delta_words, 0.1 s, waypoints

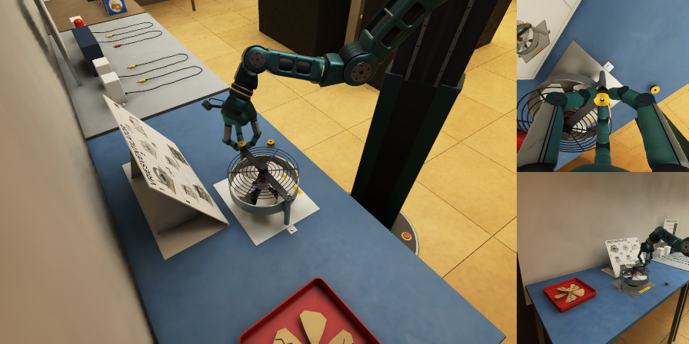R -71 585 679, 0 100 0, 71 0 71, 19, tips 0 -19 152, 15 9 152, -15 9 152. Base. Camera 717, -3 72 69, 100 4 0

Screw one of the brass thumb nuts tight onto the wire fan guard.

R up 1 cw 23 close 14t500505498i493496497m508496496 B500500500
